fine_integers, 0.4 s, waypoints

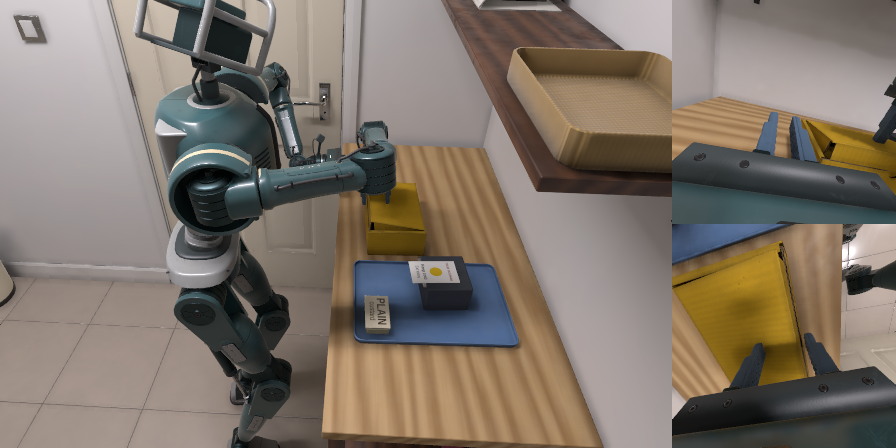R 425 98 972, 9 0 -100, -99 11 -9, 55. L 421 294 983, 99 -9 12, -9 -100 1, 18. Base. Camera 204 -982 1750, 8 78 -62, 100 -9 2
42484,9841,97245,-20541,22843,-952,5524,42079,29428,98292,20366,-867,22932,1791,0,0,0

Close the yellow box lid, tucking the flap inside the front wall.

42465,9777,95292,-21394,23810,1358,5516,42098,29407,98305,20365,-867,22932,1791,-20,-19,-1
